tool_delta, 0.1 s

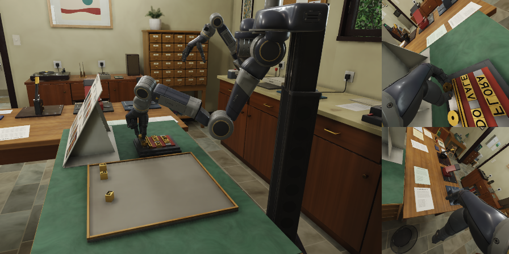R 20 134 1558, 0 100 0, -96 0 29, 96, tips 15 -12 123, 21 106 124, 4 106 125, -13 107 122, -28 104 102. L -196 397 1063, 3 100 -6, 51 -7 -85, 19, tips 16 -28 124, 23 -63 125, 6 -62 125, -10 -42 56, -22 -42 51. Base. Camera 446, 1 32 95, 100 -2 0

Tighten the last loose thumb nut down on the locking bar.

R500500500t500500500 L500501501500499516485t500480494i499509497m500509496r499499499l500500500 B500500500
